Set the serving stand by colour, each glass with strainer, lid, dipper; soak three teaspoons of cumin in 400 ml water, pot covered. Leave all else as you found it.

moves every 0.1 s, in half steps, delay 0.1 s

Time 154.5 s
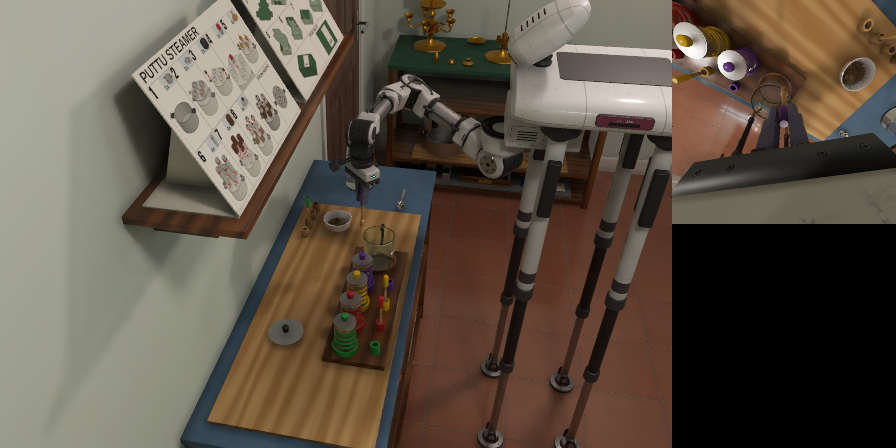C537 R513769631500600500446499584013e552720712

R558494410e466474442
R558512410e466478437
R553536418
R544564432
R532580451
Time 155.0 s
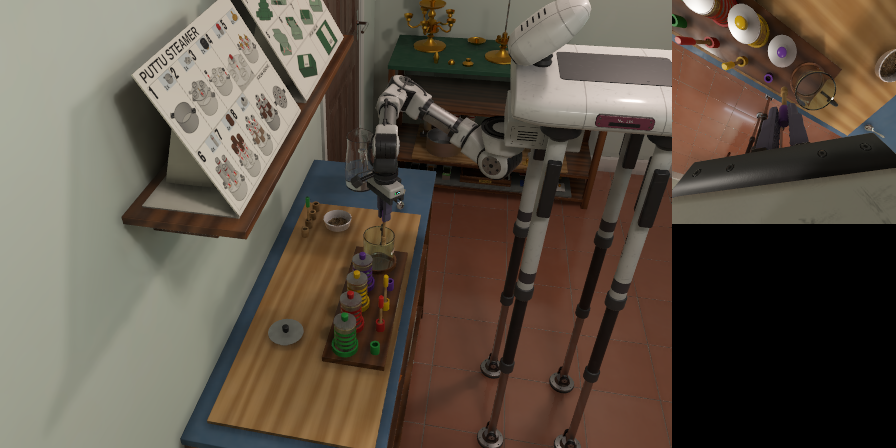C537 R527770608500600501446499584013e543714697

R519586471e476528474
R508572486
R502550494
R501530498
R500516500
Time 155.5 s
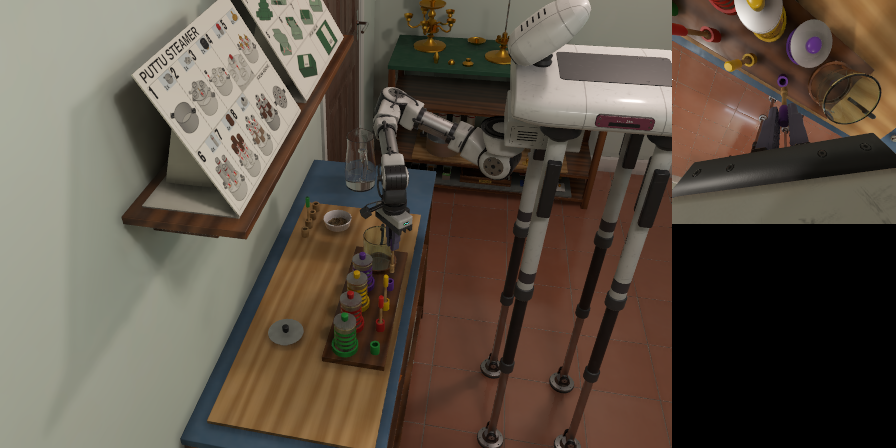C537 R532788601500600500446500584013e537721690

R499508502
hold
hold
hold
R494512493
R490524489503500499500
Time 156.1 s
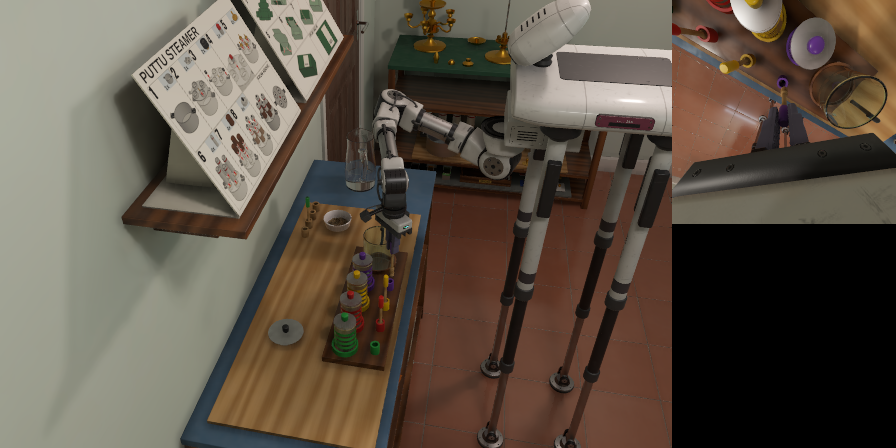C537 R532790601500600500446500584013e537722691

R491534490
R495534496
R498536499
R501534498
R501528498e497506497
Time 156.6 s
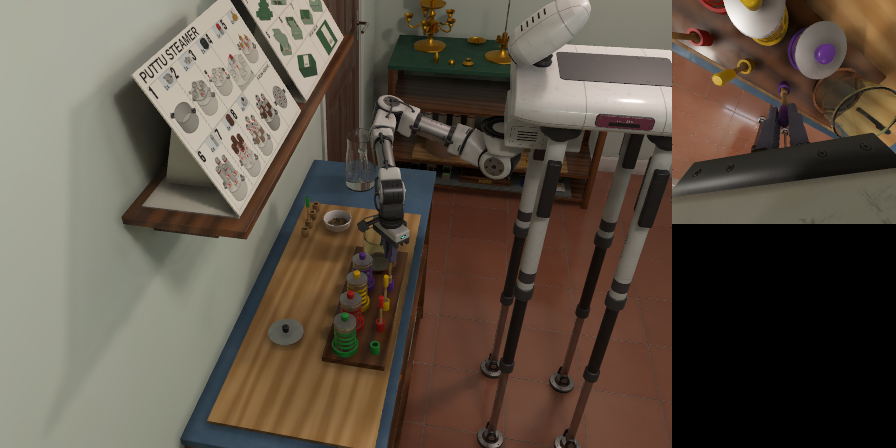C537 R530798599500600501446499584013e534726688

R500520500
hold
R500504500
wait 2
R500504500500500500521
hold
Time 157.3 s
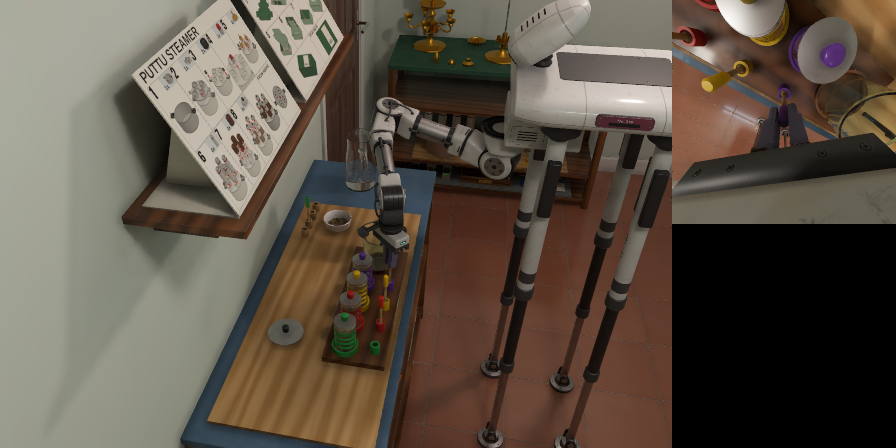C537 R530802599500600501446499584013e534727687

hold
hold
hold
hold
R500490500
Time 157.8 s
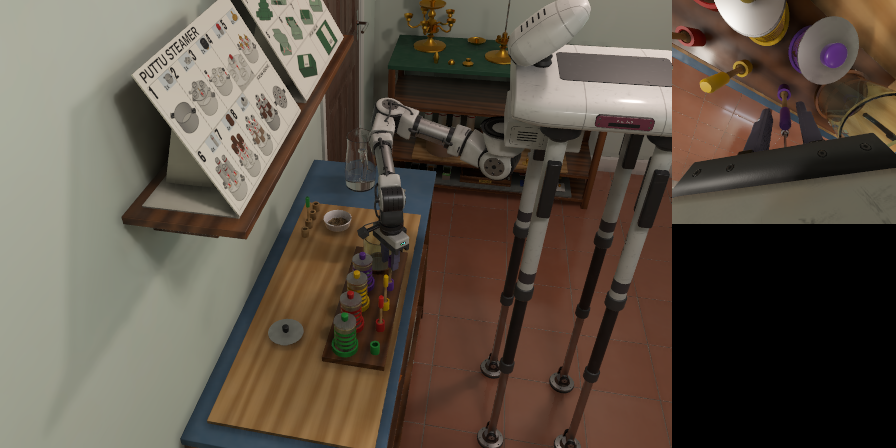C537 R530803599500600501446499584034e534728687

R500476500
R500464500
R500456500
R495444507
R486430518e519466521
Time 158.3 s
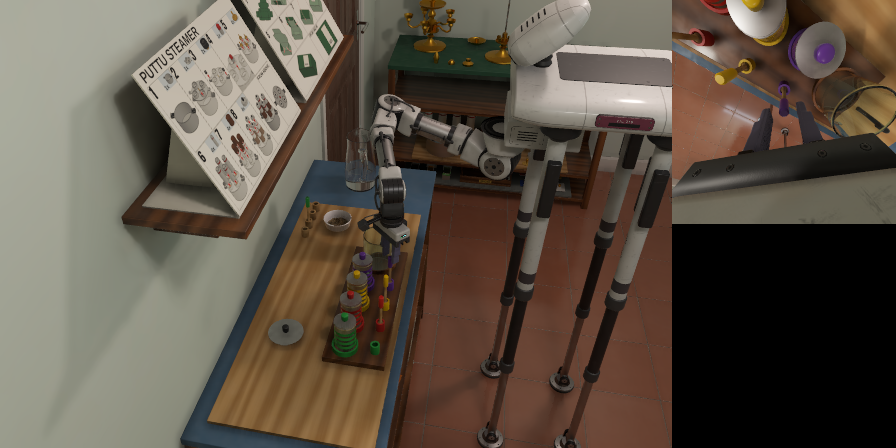C537 R530793599500600501446499584034e535724688

R470432539e527468538
R454446561e534480554
R440466579e536498563
R435484585500500500500e536508563
R432496586e535514561
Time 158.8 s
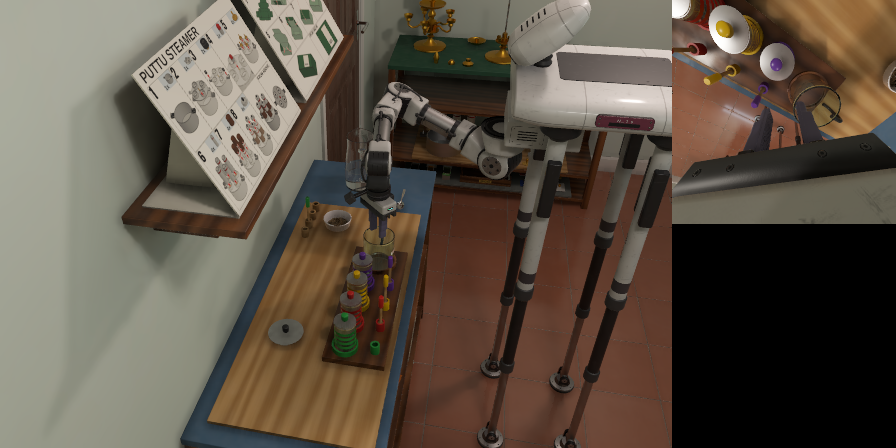C537 R518781615500600501446499584034e543720701

R432504586e532516553
R432510586e530518548
R432512586499500502500e529518543
R434512587e527518538
R434512587e523518532
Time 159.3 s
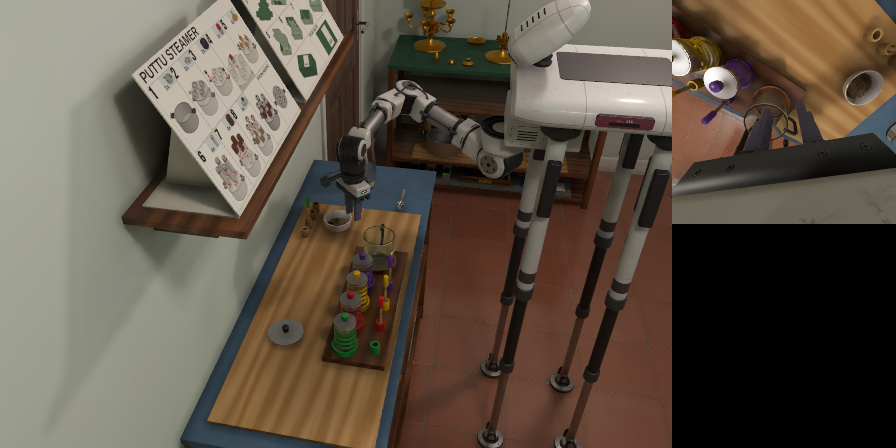C537 R502783638500600500446500584034e551725713

R432514586e519516526
R432514586500500500500e514516519
R432514586e511516516
R432512586e508518512
R433514584e500516504
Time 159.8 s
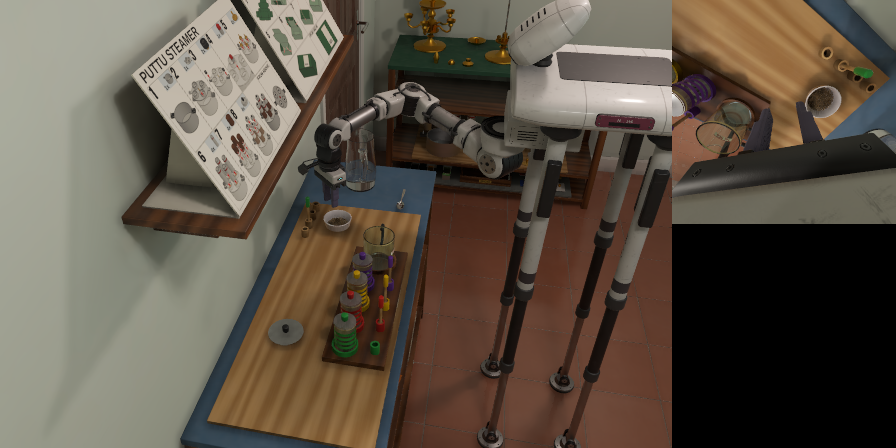C537 R486786658500600500446500584034e554729717

R433516584499500502500e496516500
R436518583
R440520579
R451522564
R465520541
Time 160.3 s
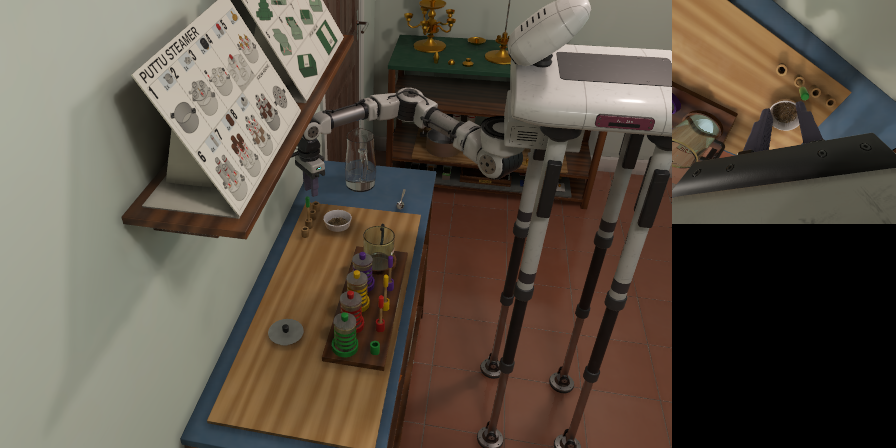C537 R471791679500600499446501584034e553734718

R480516522
R492512509
R497510503
hold
hold
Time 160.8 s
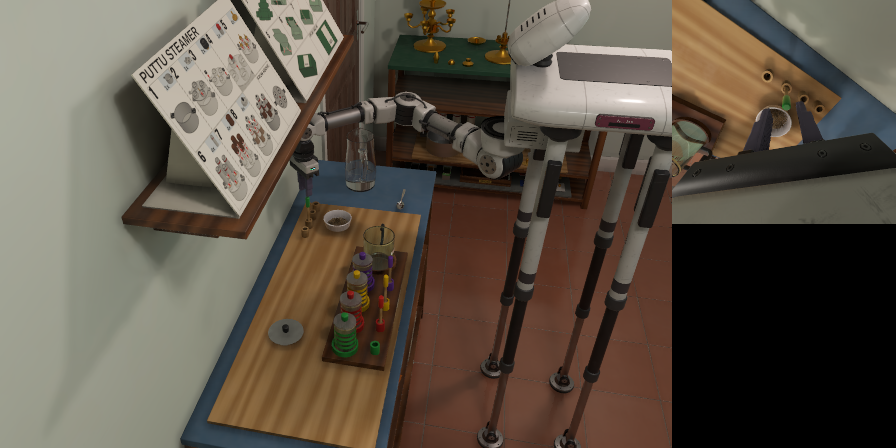C537 R467794684500600500446500584034e551737717

hold
R505516504e503498503
R508534508503502499500
R508550508
R503554503502500501500
R500546500
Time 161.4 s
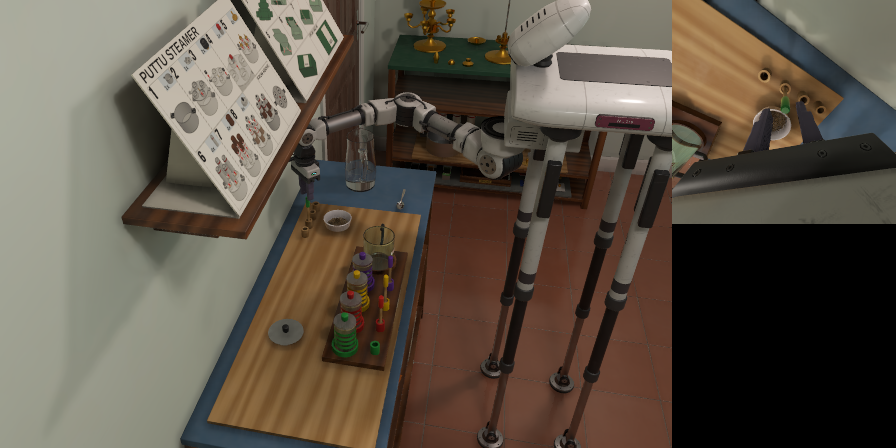C537 R468801685500600501447499585034e552740718

R500534500
R500516500
hold
R500500500
hold
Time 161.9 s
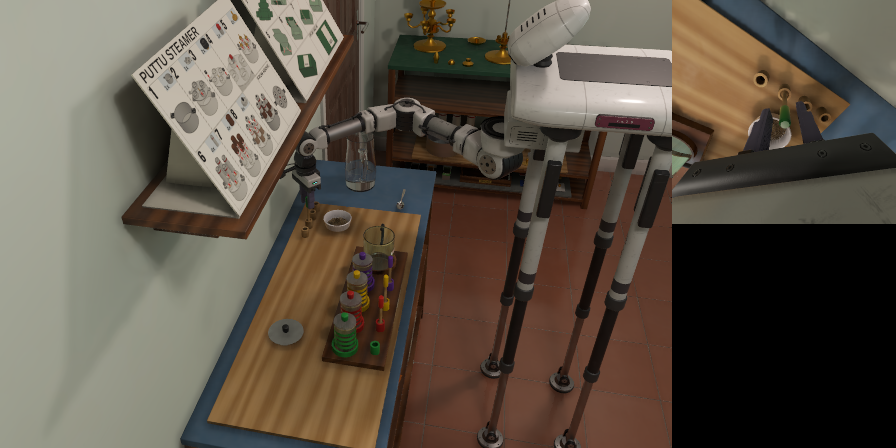C537 R468807685500600502446499584034e552742718

hold
hold
R500500500500500500475
hold
hold
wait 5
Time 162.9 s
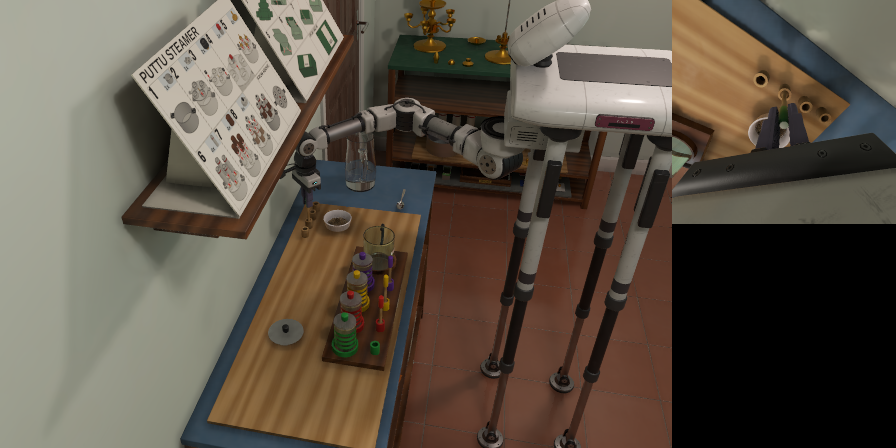C537 R468807685500600502446499584013e552743718

R500490500500500500495
R500474500
R500456500e499472497
R500448500
R506440487
R515440461500500500504
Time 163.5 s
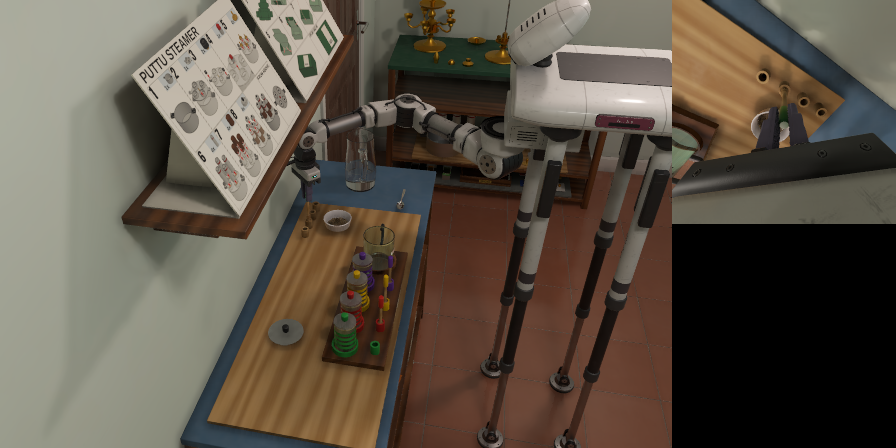C537 R468800685500600502446498584013e552738718

R525442432
R532450409e490466483
R535458399e487468479
R537466394499500497500e480474472
R539472395e480480472
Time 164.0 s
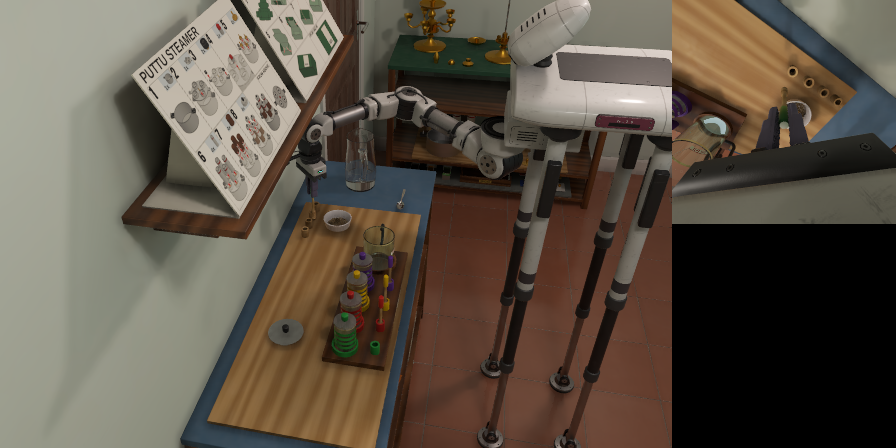C537 R474786668499600502446498584013e551730715

R540474393e476482466
R540474393e476480464
R538474390e472482458
R538474392e470484452
R538474392e469482445
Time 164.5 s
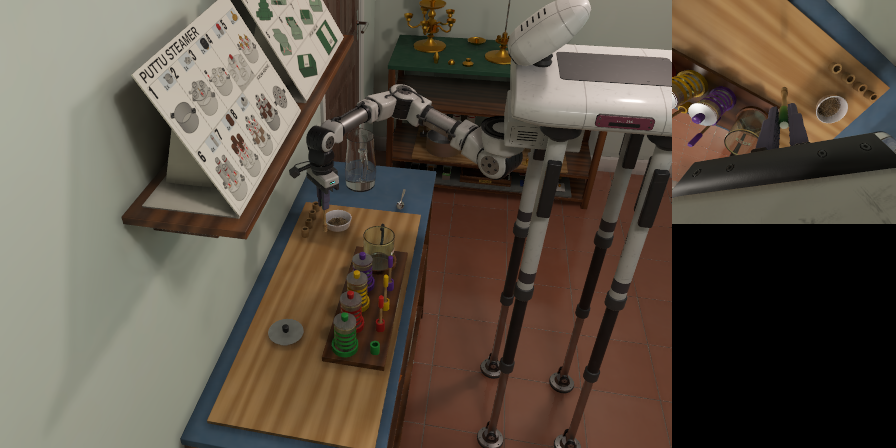C537 R484779637500600501447499585013e543724703

R538474392e471480442
R537474394e470482437
R537474394e472482434
R538476392e474482428
R538474392e475482422
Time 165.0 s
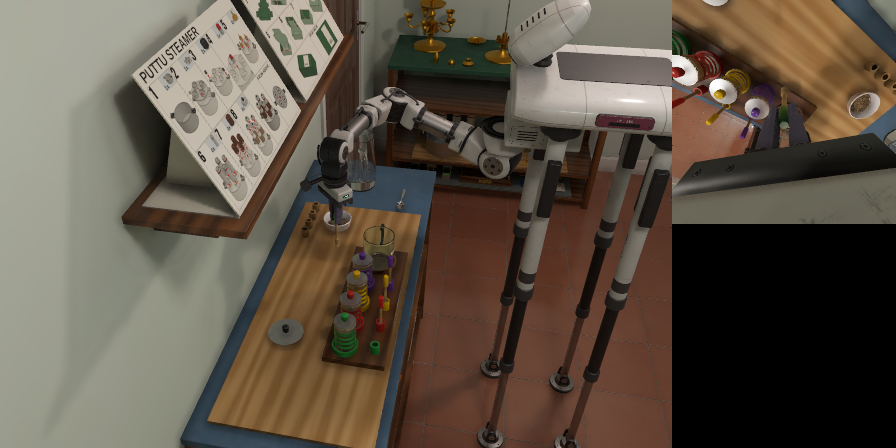C537 R494772610500600501447499585013e536719686

R538474392e478484419
R537474394e482484416
R537476394e485486413
R538476392e489488410
R538476392e493488405
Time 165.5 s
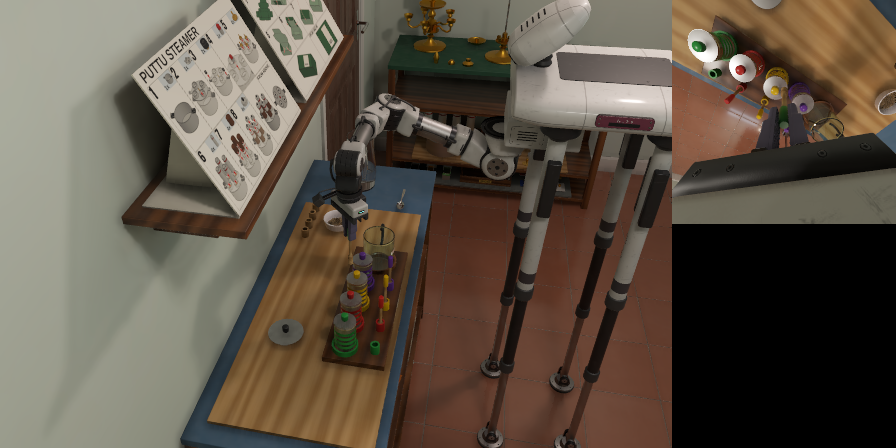C537 R502766585500600501447499585013e532716669

R538480392e498492403
R538488392e503494401
R538504392e505504402
R536524396498500499500e506514405
R531550407
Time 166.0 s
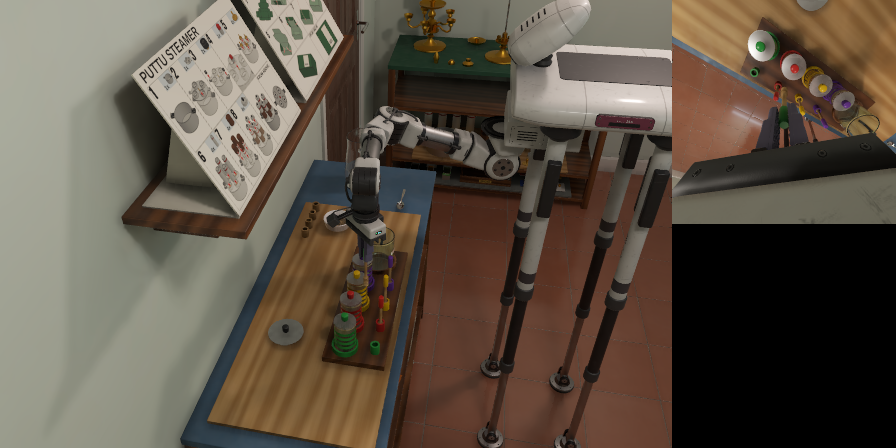C537 R513763554500600500447499585013e532715639

R526576424
R519592445
R512598468e494544473
R504584485e494534489
R502558494
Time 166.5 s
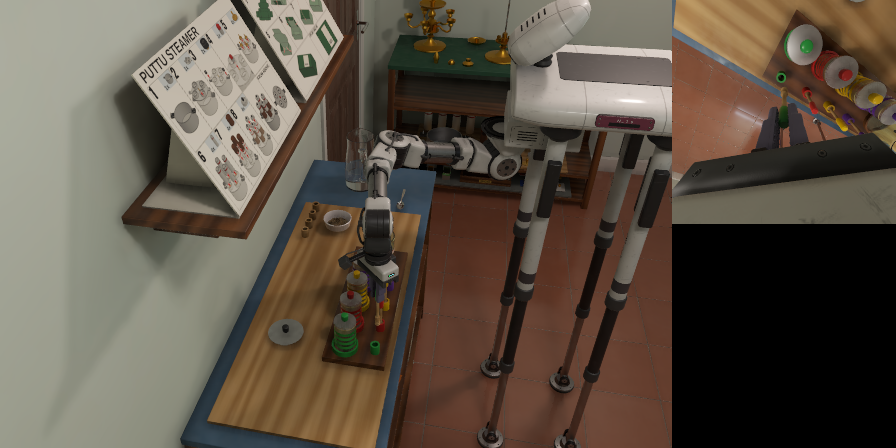C537 R518781539500600500447500585013e532725628

R501534498
R500518500
R500510500
hold
R500500500
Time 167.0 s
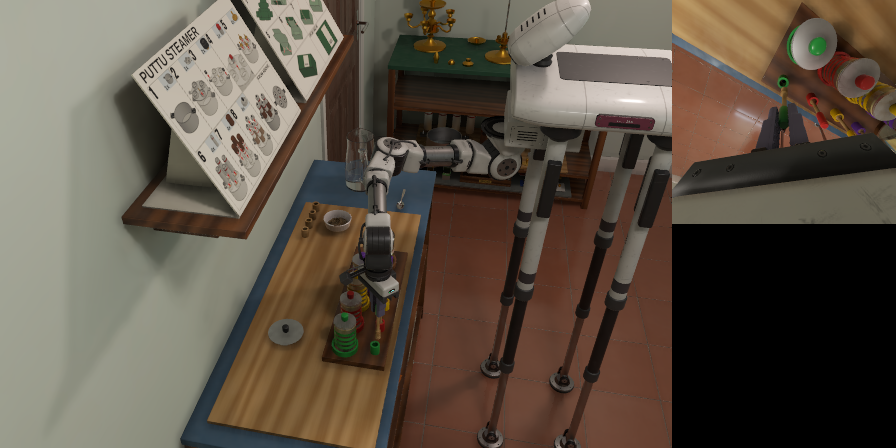C537 R518790538500600500446500584013e531729628

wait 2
R493510495502500501500
R487524490
R489534491
R495536496
R500536500
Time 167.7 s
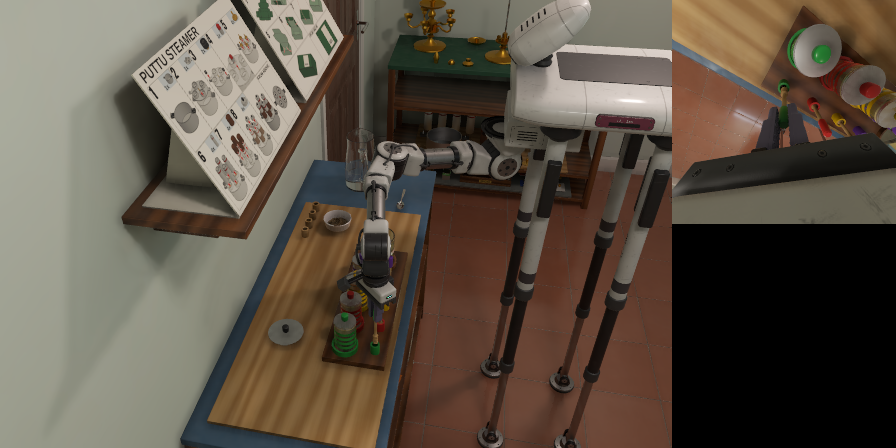C537 R516795537499600501446499584013e531732626

R500534500e499510497
R500528500
R501520498
R500510500
hold
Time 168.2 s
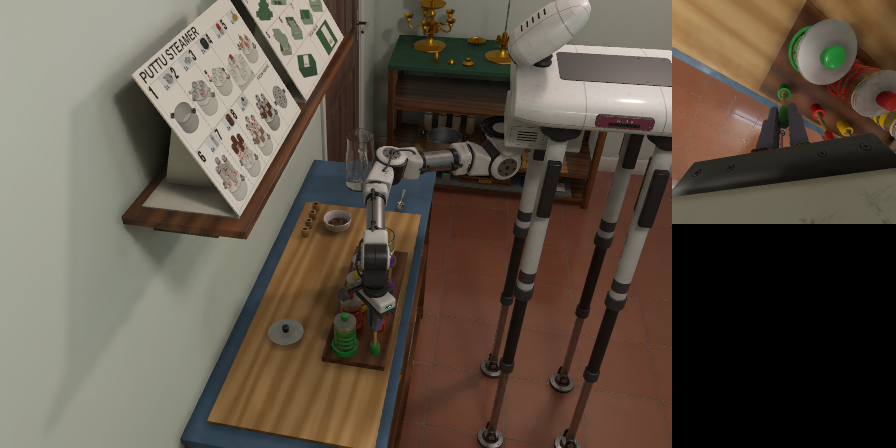C537 R516802537499600501446499584013e531735625

hold
R500502500500500500540
R500502500500500500540
R500502500500500500540
R500502500500500500540
R500500500500500500540
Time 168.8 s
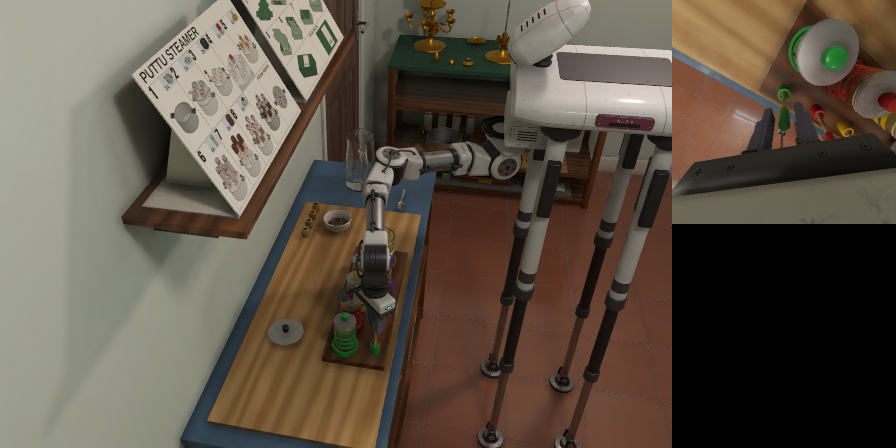C537 R516803537499600500446499584043e530735625

R500500500500500500540
R500500500500500500540
R500500500500500500540
R500500500500500500527
hold
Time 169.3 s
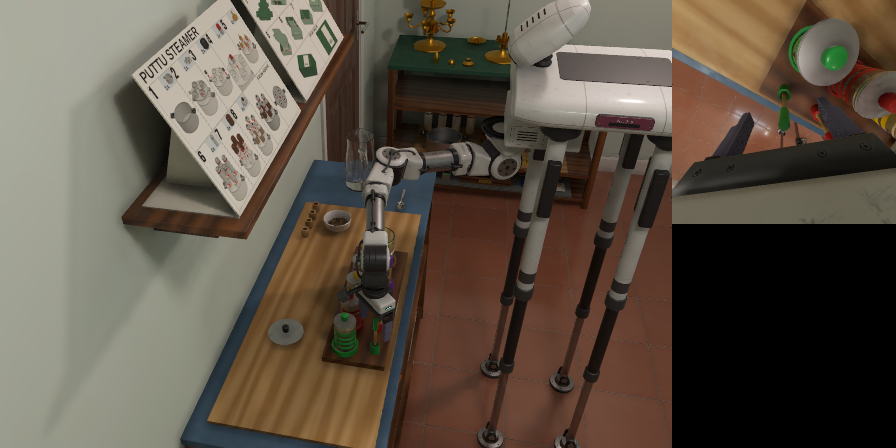C537 R516803537499600500446499584097e530735625

hold
hold
R500492500
R500478500
R500462500
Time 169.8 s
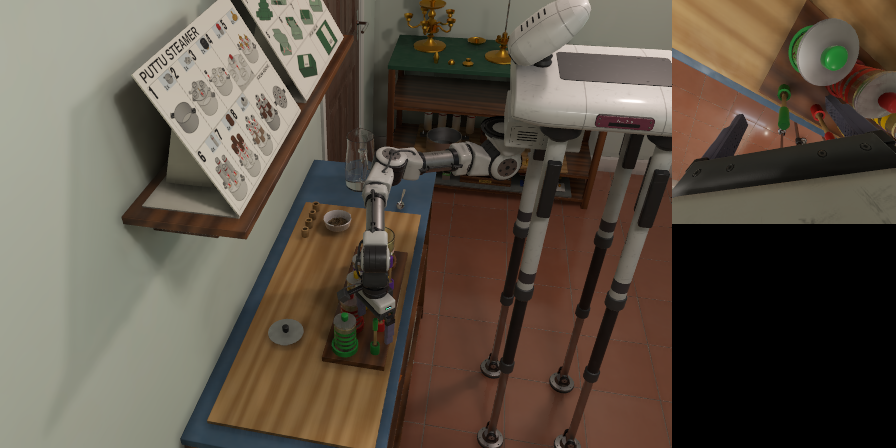C537 R516802537499600501446499584110e530735625

R500452500
R498448514500506500500
R492444538500516500500e496462535
R488452562500526500500e491460561
R485466581500534500500e489466580
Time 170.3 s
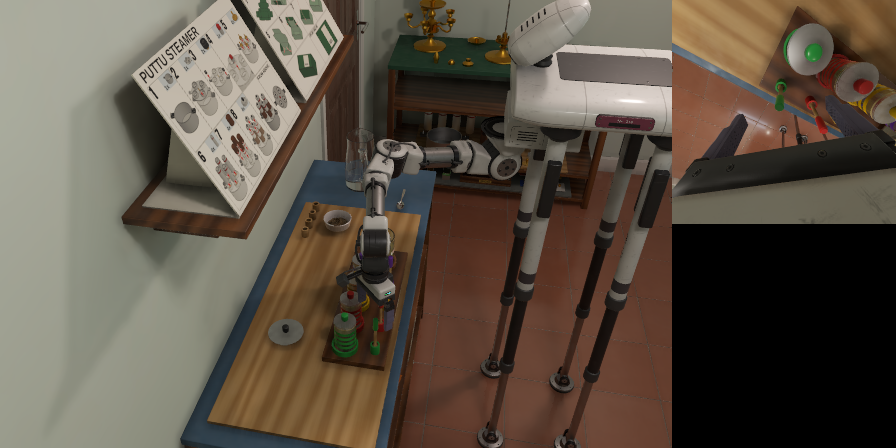C537 R515789542499600500453499588110e530727632

R485486591501540498500e491474587
R484496593503542499500
R484500593503542499500
R484504593500540500500
R484506593500540500500e505490589
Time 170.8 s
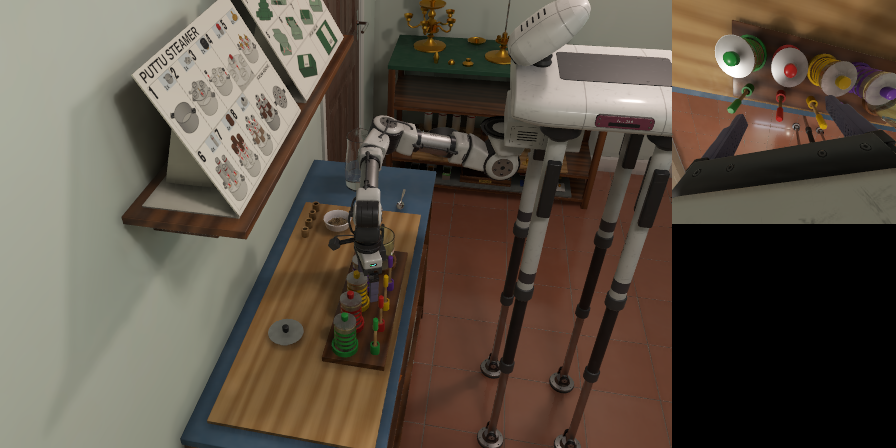C537 R512786562500600501482499598110e529722650

R484508593500540500500e511484585
R484508593501540498500e515484581
R484508593501540498500
R485508591501540498500
R483508591500540500500
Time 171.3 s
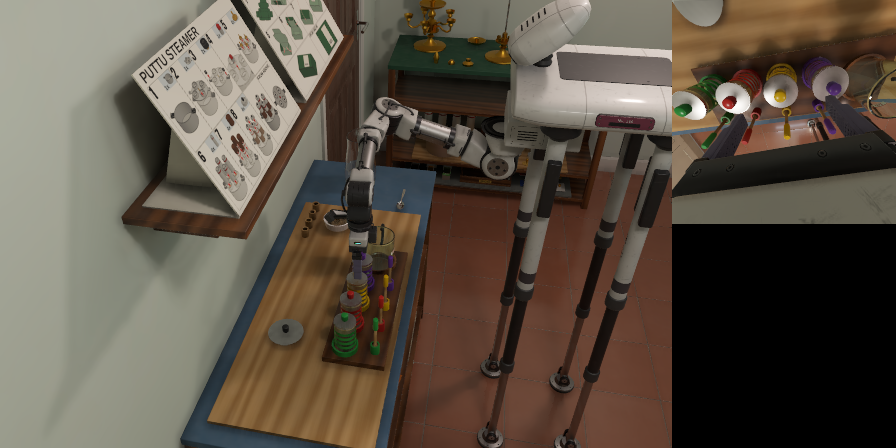C537 R508788586500600500518500598110e531719673

R482508592502542501500
R484508593502542501500e527514579
R484508593500540500500
R482508592500540500500
R482508592500540500500
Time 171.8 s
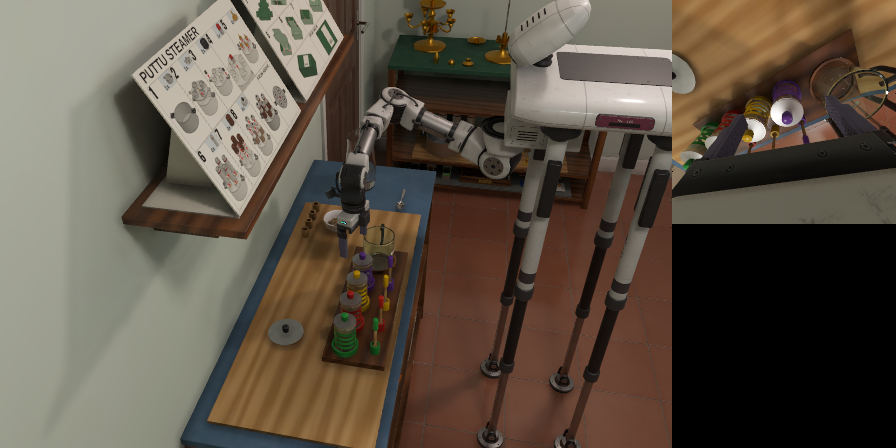C537 R504790610500600500552500586110e538721693

R485508591501540498500
R485508591501540498500e543494558
R483508591500540500500e543492551
R482508592502540501500e544494549
R484510593500542500500e543498547
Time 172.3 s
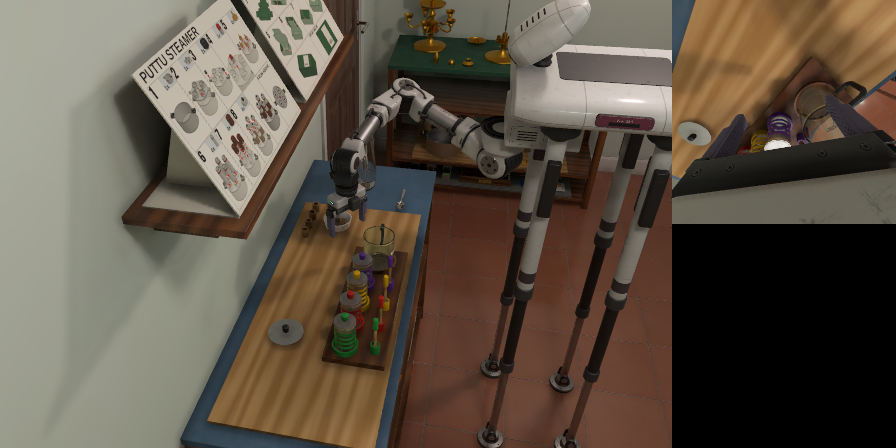C537 R500792634500600500579500562110e549721709

R484510593500542500500
R483510591500540500500
R483514591500540500500
R482518592500540500500e537504531
R483528595500534500500e535508530
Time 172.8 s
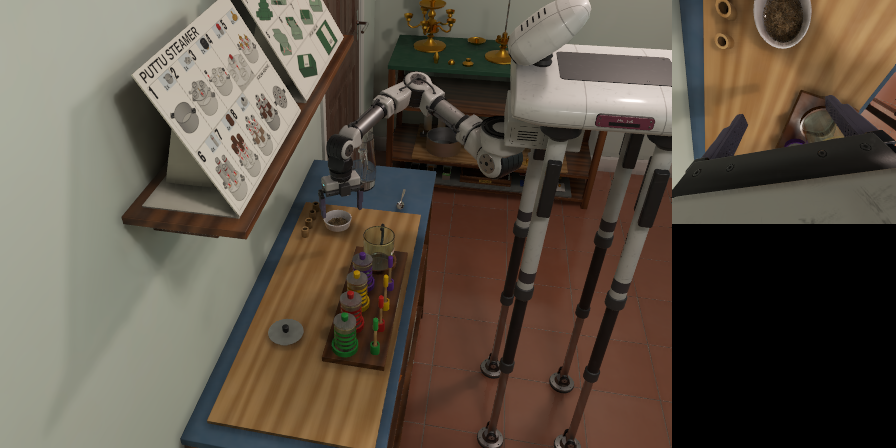C537 R496795658500600499595500530110e559722720

R480538596500522500500e529518528
R484554589500510500500
R486570572
R490572548
R493558525
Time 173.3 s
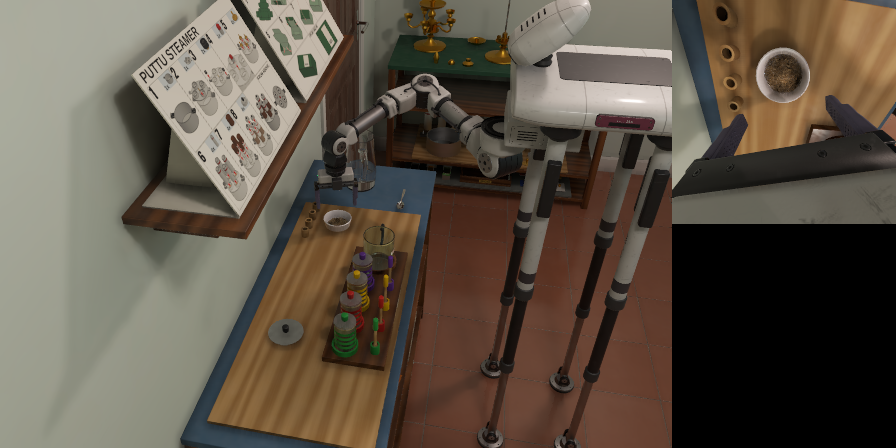C537 R492806680500600499599500513110e566728727

R499538508e496514500
R499522502
R500510500
hold
hold
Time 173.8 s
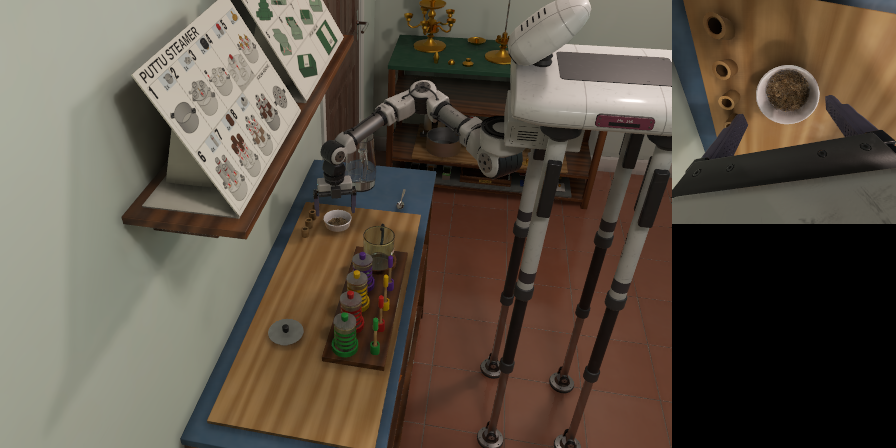C537 R491816684500600500599500513110e566733728

R501500498
hold
R504512502
R509532508503500499500
R510544511
R504544506
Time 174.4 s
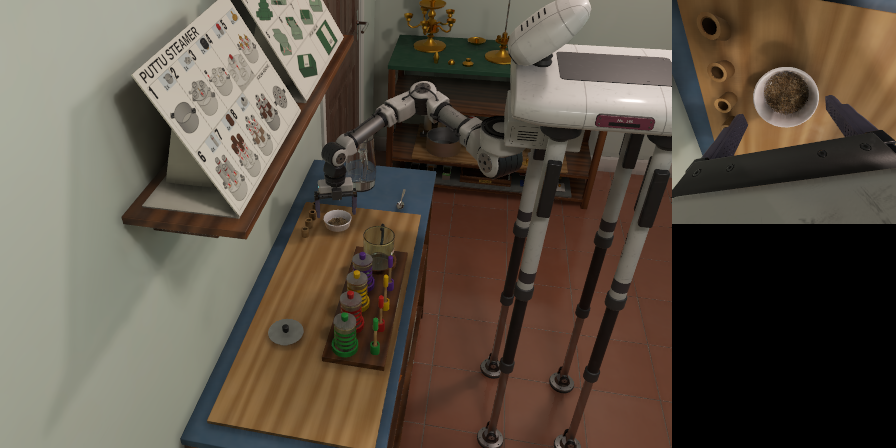C537 R492819685500600500599500513110e566734728

R499532502
R500516500
hold
hold
hold
